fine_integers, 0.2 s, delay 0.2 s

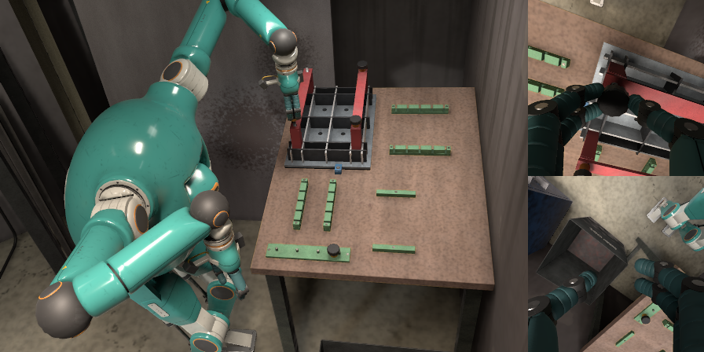R 310 -322 259, 0 0 -100, -68 73 0, 39, tips 0 -29 146, 12 27 147, -12 27 147. L 328 335 193, 0 0 -100, -28 96 0, 23, tips 0 20 145, 12 -20 146, -12 -21 147. Base. Camera 652 -992 1267, -23 68 -69, 97 18 -14
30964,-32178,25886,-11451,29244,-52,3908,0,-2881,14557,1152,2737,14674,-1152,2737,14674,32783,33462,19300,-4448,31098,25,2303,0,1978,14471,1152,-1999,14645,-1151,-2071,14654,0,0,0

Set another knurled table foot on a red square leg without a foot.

30975,-32187,25876,-11451,29246,-50,3945,0,-2921,14583,1152,2773,14682,-1152,2773,14682,32812,33473,18550,-7286,30478,31,823,0,-1215,12774,1151,697,13448,-1152,726,13453,-2,23,-1
